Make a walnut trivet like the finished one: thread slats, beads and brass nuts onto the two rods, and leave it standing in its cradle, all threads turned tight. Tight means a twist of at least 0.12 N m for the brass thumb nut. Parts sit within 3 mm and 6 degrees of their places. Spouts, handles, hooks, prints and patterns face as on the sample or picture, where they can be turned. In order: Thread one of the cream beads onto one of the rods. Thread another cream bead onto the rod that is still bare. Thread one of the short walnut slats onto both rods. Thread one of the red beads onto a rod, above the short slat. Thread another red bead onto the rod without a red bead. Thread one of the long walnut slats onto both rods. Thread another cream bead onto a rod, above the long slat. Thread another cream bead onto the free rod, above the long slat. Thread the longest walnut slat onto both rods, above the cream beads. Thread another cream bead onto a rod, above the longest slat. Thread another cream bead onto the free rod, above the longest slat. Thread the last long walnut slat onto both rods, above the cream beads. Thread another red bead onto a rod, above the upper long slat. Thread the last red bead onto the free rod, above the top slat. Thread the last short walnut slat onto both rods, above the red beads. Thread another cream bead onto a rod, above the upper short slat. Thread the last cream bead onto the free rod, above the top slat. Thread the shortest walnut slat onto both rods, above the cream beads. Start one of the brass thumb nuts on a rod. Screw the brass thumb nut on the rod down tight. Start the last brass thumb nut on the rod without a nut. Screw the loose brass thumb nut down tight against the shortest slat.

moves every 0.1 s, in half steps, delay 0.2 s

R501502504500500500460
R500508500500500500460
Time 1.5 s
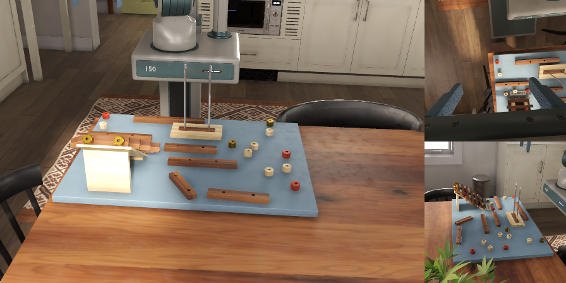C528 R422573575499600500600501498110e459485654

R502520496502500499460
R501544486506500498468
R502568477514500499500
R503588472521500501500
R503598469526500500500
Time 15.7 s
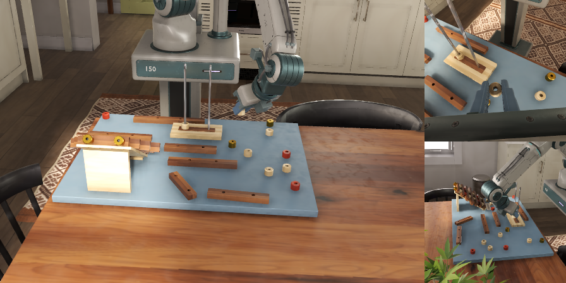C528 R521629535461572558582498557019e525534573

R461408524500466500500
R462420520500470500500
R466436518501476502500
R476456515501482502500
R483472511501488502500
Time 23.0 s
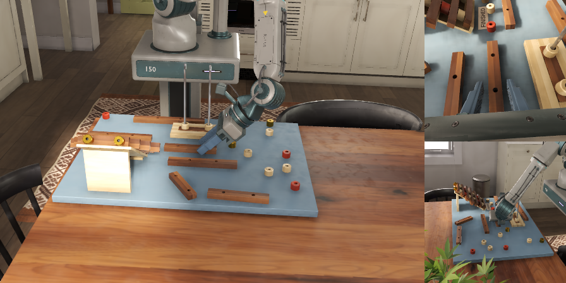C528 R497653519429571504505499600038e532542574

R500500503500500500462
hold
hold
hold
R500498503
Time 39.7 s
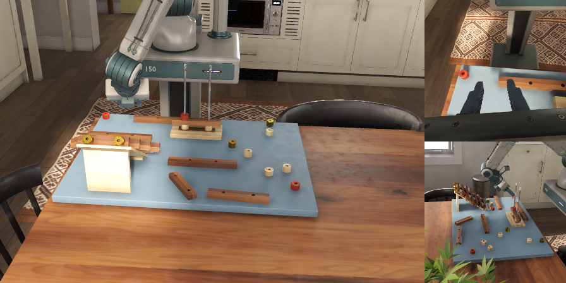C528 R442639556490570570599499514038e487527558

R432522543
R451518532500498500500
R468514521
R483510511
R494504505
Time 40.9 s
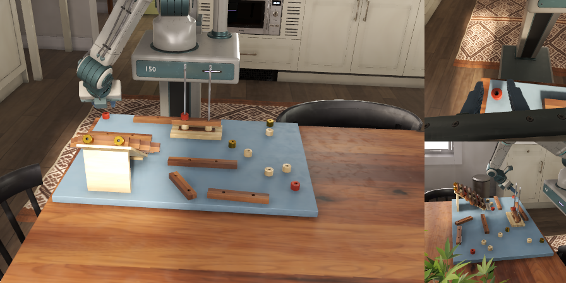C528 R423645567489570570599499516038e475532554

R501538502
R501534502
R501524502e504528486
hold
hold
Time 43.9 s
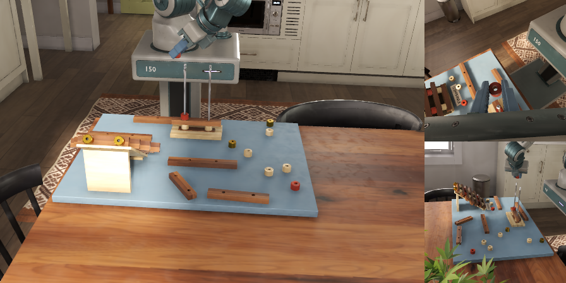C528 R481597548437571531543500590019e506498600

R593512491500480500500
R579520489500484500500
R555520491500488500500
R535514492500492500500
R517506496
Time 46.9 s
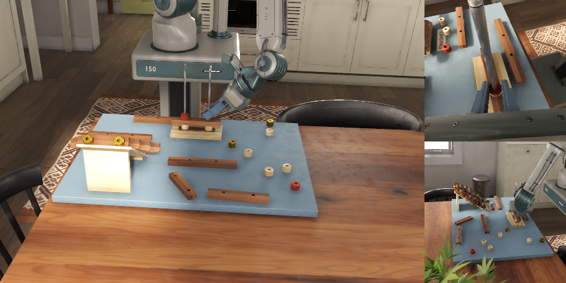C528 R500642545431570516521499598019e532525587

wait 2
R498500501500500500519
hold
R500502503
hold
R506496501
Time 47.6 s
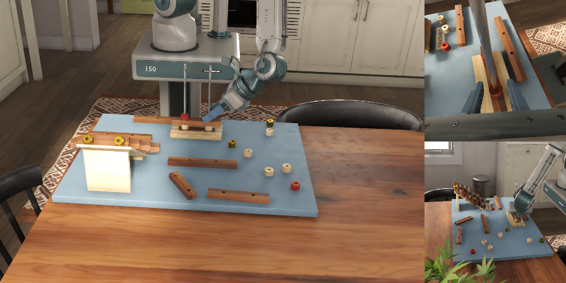C528 R500643545431571516521499598038e532526586

R514486499
R529478492
R543476483500498500500
R542484460500494500500
R531500436498492501500
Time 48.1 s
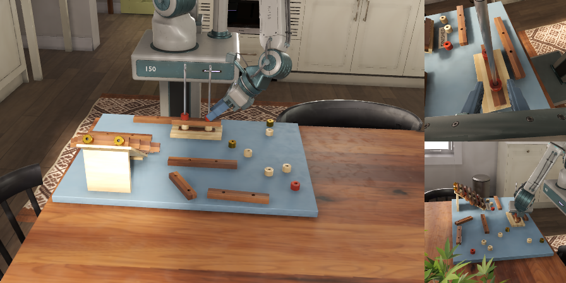C528 R504640544431571516521499598038e532525587

R512514413498490501500
R496518397500488500500
R487516389500488500500
R483514390499488498500
R483516403499490498500e482568443
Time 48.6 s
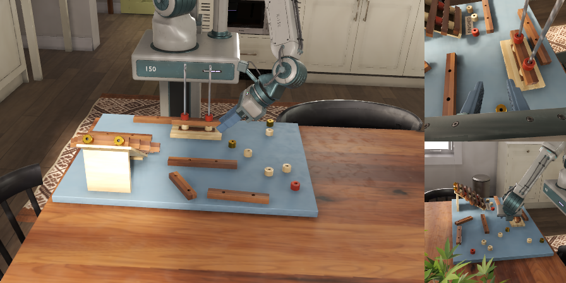C528 R509641524430570510513499599038e532533581

R484518420499490498500
R487518443500492500500
R492512465498494501500
R496508483
R499504496497496500500
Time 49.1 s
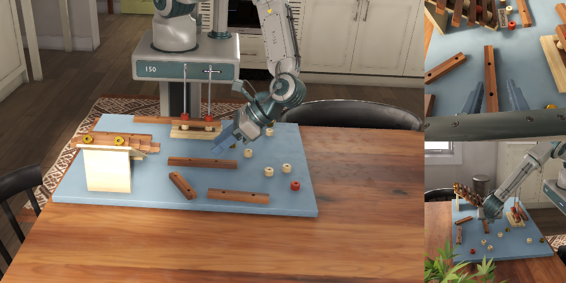C528 R506644503429571505506498600038e529545569

R498502501499498498500
hold
hold
R500510503
R500522503
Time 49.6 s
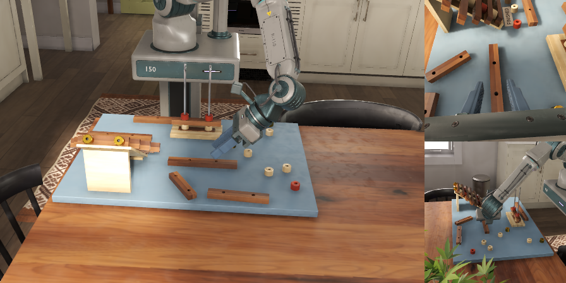C528 R506645501429571503504499600038e528546568

R498534504
R498538504
R500532503
R500524503
R500512503500500500500
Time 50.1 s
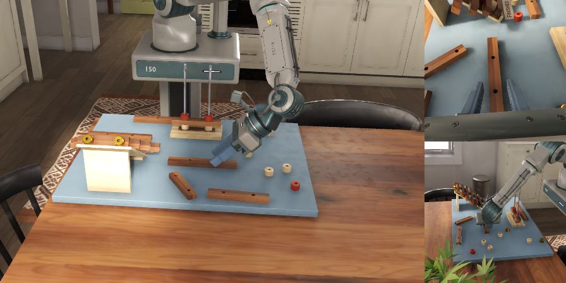C528 R506652502429571503504499600038e529550567

hold
hold
R500500503500500500462
hold
hold
hold
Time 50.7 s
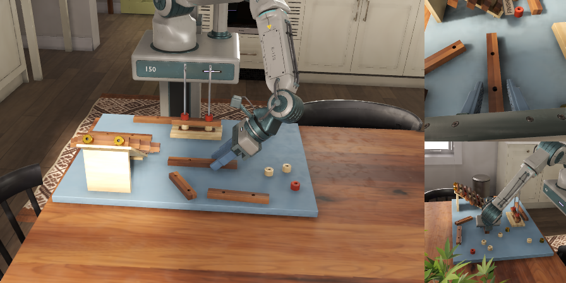C528 R506654502429571504504499600036e529553566

hold
R498490507
R500474516
R503448532
R504430549
R503416560
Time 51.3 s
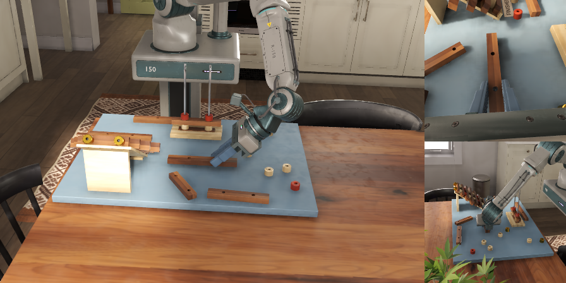C528 R506652503429571504504499600021e529550567

R503412567
R504410569
R506410570e493432552
R504410569
R504410569
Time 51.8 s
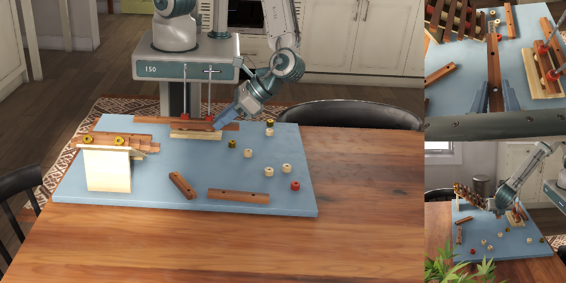C528 R507631516430571503504500600021e528529580

R503410564
R503414560
R503428552
R503444542
R503462529
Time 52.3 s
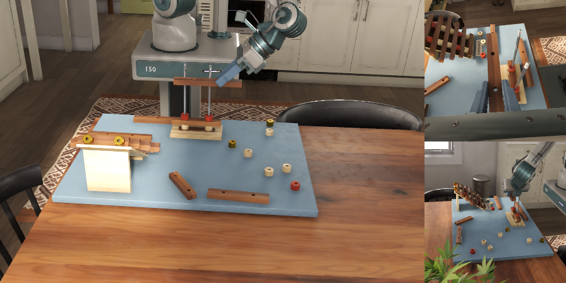C528 R508608532430571503504500600021e522509597

R501476520
hold
R499498506
hold
hold
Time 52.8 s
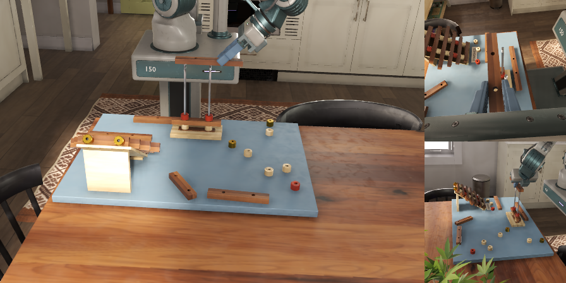C528 R508599539429571503504499600021e518503603

R489502512
R478502521
R469500528
R466502531
R473506524
R484510515
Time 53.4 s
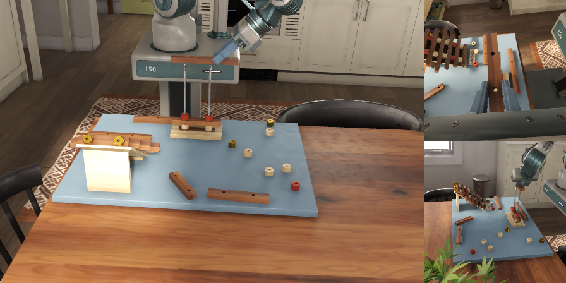C528 R504599542429571503504499600021e515501605

R495512507
R498514504
R500514503
R500512503
hold
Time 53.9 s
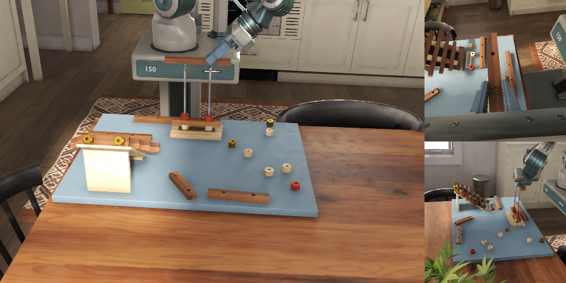C528 R501601545429571504504499600021e514500606

hold
hold
R500512503
R500526503
R500550503e537536470
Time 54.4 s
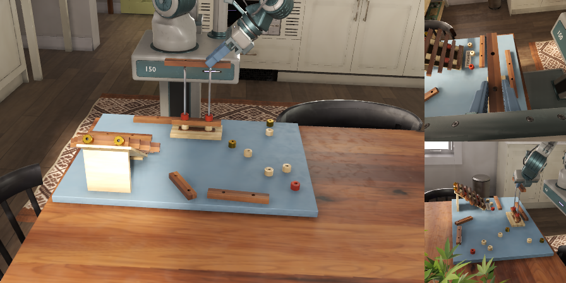C528 R501603545429571504504499600021e515500605

R501572502
R500602503
R500608500
R498592504
R501590504
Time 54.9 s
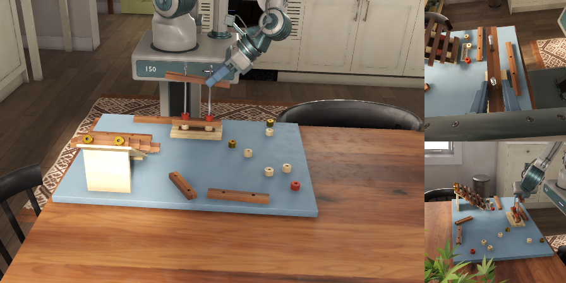C528 R501619545429570504504499600021e523507600

R498578501
R500552503
R500532503
R501522502
R501512502
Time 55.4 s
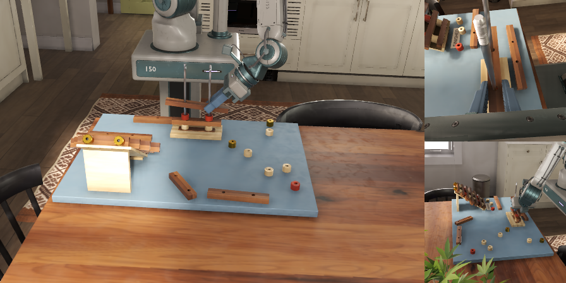C528 R500637545429570504504499600021e531519592

hold
hold
R500500503500500500517
hold
hold
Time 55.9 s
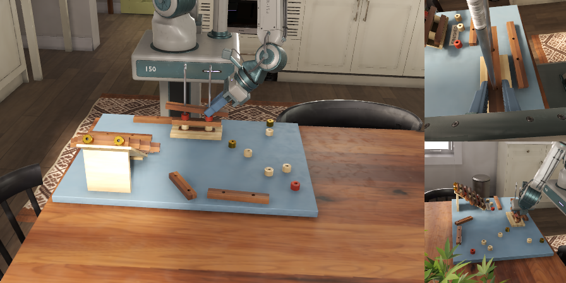C528 R500639545429571504504499600026e532521591

hold
R501500502
R508492501
R518480500500502500500
R538464500500506500500
R558454499500514500500
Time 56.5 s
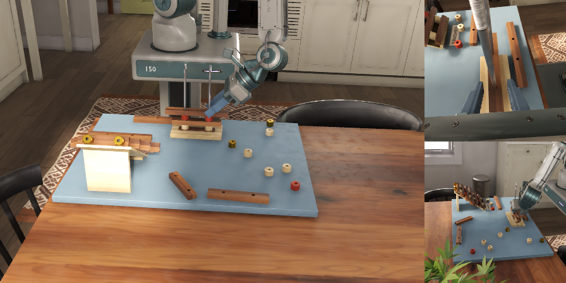C528 R502638545429571504505499600038e532521592

R581462501498524501500e512518493
R595482505498532501500e525542480
R601514510500534500500e533566468
R597538511500536500500
R588556513500534500500
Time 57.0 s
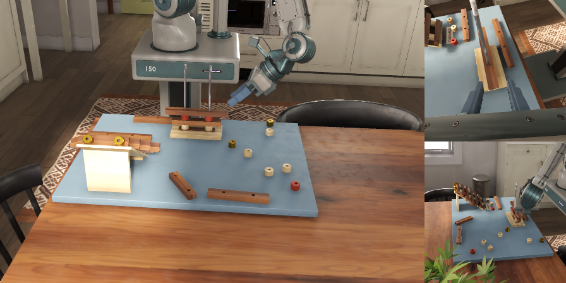C528 R520630545431570516523500597038e533521593

R580560512500532500500
R566556508500526500500
R552544504500520500500
R535530502500512500500
R520516502499508498500
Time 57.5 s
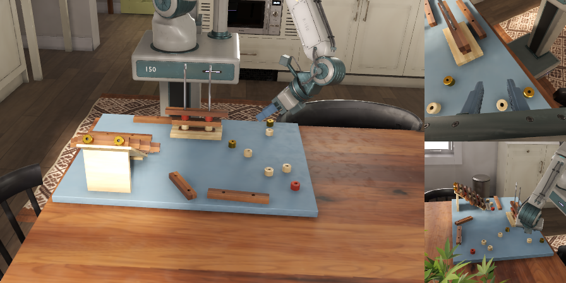C528 R540642547437570534547500588038e541539586

R507508502
R501502502
hold
hold
hold
R498502501
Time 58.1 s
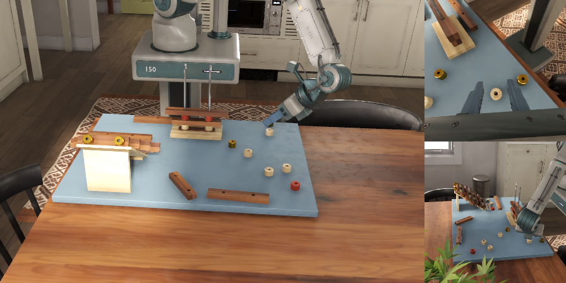C528 R544645548439571537552500586038e542545584

hold
R498502501
R498502501
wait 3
R498510501
R500522503
R498534504
R498538504502500499500
R498534501
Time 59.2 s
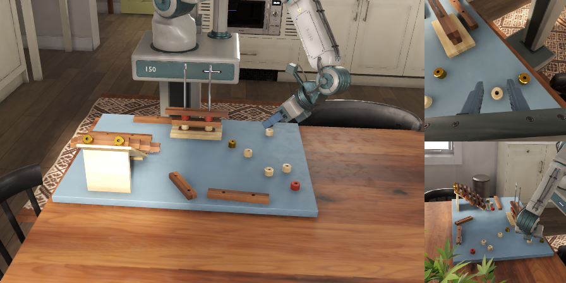C528 R544647547439571537552500586038e542546583

R498524501
R500512503
hold
hold
R500502503500500500462
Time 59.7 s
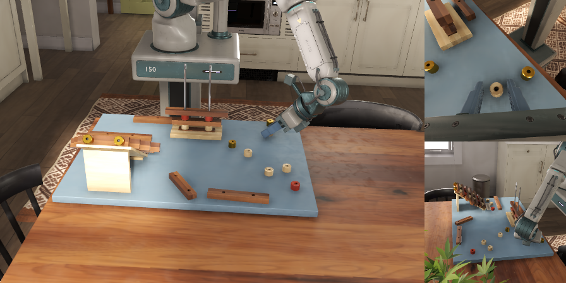C528 R544654547440571537552499586038e543551581

hold
hold
hold
R497494503500502500500
R491482502500504500500
R476460499500510500500
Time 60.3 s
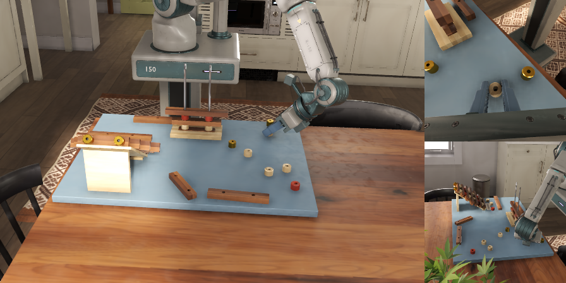C528 R544654547440570537552499586020e543551581

R458440496500520500500e470460486
R441424494500530500500
R431416492500536500500
R428412491498538501500
R427412490498540501500
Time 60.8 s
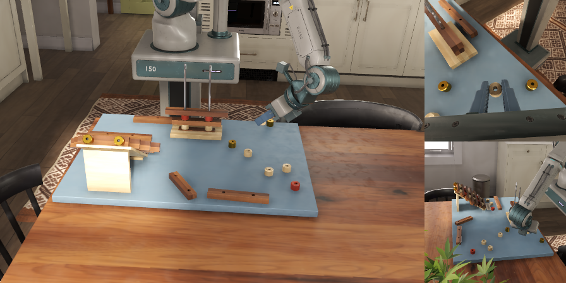C528 R537643546445571545562499578020e538541580

R431412492501540502500
R431410489501540502500
R434410489501538502500
R436410491500534500500e447468489
R442420493500528500500
